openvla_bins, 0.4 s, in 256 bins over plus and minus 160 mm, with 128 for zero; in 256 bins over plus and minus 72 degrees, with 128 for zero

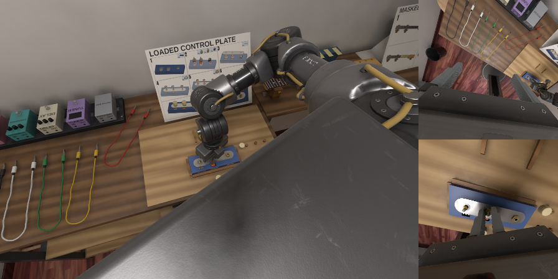R 10 68 759, 0 50 87, 72 -60 35, 15. L -519 -59 319, 0 50 87, 81 -51 29, 110. Head -36 60. Camera 747, 0 -50 -87

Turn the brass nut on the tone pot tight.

128 128 128 128 128 128 69 128 128 128 128 128 128 255 128 128
